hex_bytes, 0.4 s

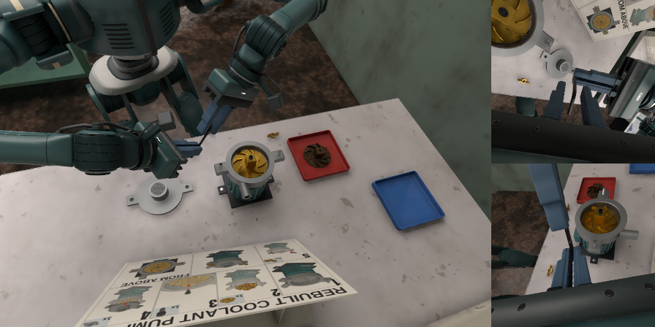R -76 502 322, 60 65 47, 63 -1 -78, 4. L -45 466 354, -50 77 -40, -59 -64 -50, 24. Base. Camera 705, 6 86 50, 100 -7 0

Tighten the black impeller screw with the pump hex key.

800800800800800800FFF7FC805818800800800FF3800800800
